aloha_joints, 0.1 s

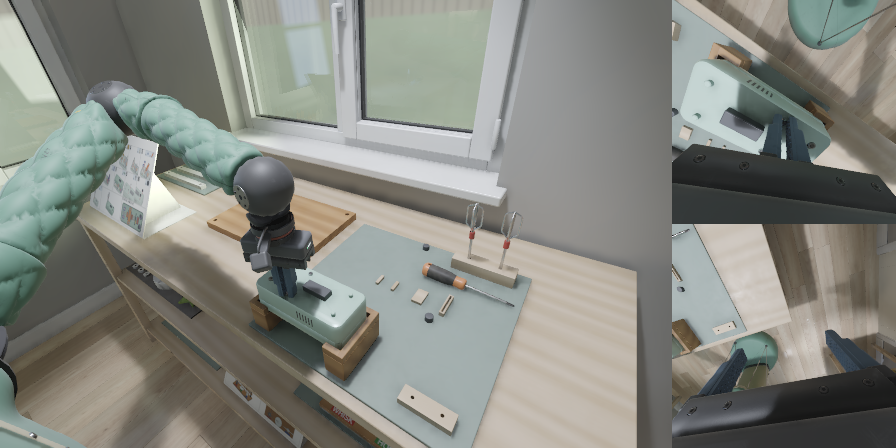R joints -3 118 22 115 -58 93 -148, 564 -478 317, 0 0 -100, 0 -100 0, 110. L joints 115 38 -99 133 108 -81 -62, 507 46 137, 1 -1 -100, -44 90 -1, 8. Torso joints 453. Base. Camera 263 -335 553, 60 59 -54, 67 -74 -7
[2.014, 0.664, -1.733, 2.321, 1.890, -1.416, -1.085, 0.07, -0.051, 2.054, 0.377, 2.013, -1.005, 1.619, -2.578, 1.00, 0.453, 0.000, 0.000, 0.000]

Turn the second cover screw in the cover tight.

[1.966, 0.673, -1.683, 2.319, 1.884, -1.447, -1.571, 0.00, -0.051, 2.054, 0.377, 2.013, -1.004, 1.620, -2.578, 1.00, 0.453, 0.000, 0.000, 0.000]
